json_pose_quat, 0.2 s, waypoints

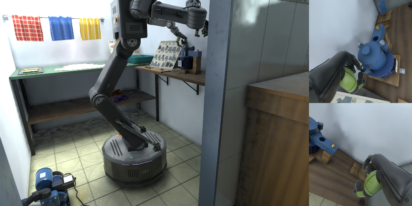R 472 -182 1037, 1 -1 -100, 99 14 0, 23, tips 17 21 106, 17 73 107, 6 44 74, -10 40 66, -21 39 60. L 530 173 963, 1 0 -100, -76 65 0, 0, tips 17 -36 106, 19 -57 106, 6 -43 68, -10 -40 61, -22 -40 55. Base. Camera -330 -1295 1027, 35 88 -32, 92 -38 -3
{"right": {"position": [0.472, -0.182, 1.037], "rotation": [0.004, 0.658, 0.753, 0.000], "gripper": 0.023, "thumb": [0.017, 0.021, 0.106], "index": [0.017, 0.073, 0.107], "middle": [0.006, 0.044, 0.074], "ring": [-0.010, 0.040, 0.066], "little": [-0.021, 0.039, 0.060]}, "left": {"position": [0.530, 0.173, 0.963], "rotation": [0.003, -0.420, 0.908, -0.001], "gripper": 0.000, "thumb": [0.017, -0.036, 0.106], "index": [0.019, -0.057, 0.106], "middle": [0.006, -0.043, 0.068], "ring": [-0.010, -0.040, 0.061], "little": [-0.022, -0.040, 0.055]}, "base": [0.000, 0.000, 0.000]}

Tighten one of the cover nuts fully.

{"right": {"position": [0.473, -0.183, 1.036], "rotation": [0.002, 0.658, 0.753, 0.000], "gripper": 0.024, "thumb": [0.017, 0.020, 0.106], "index": [0.017, 0.074, 0.108]}, "left": {"position": [0.527, 0.166, 0.960], "rotation": [0.001, -0.416, 0.910, 0.002], "gripper": 0.010, "thumb": [0.018, -0.029, 0.108], "index": [0.017, -0.065, 0.108], "middle": [0.006, -0.043, 0.074], "ring": [-0.010, -0.040, 0.065], "little": [-0.021, -0.039, 0.059]}}
